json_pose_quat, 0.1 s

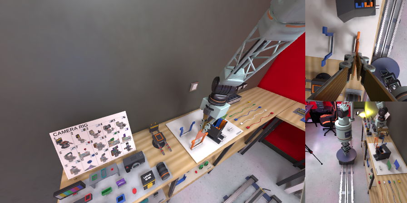R 640 191 226, -1 0 -100, -52 -85 0, 2. Base. Camera 56 255 815, 69 41 -60, 51 -86 0
{"arm": {"position": [0.640, 0.191, 0.226], "rotation": [0.002, 0.962, -0.272, -0.003], "gripper": 0.002}, "base": [0.000, 0.000, 0.000]}

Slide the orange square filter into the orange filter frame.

{"arm": {"position": [0.639, 0.190, 0.211], "rotation": [0.001, 0.962, -0.272, -0.001], "gripper": 0.000}}
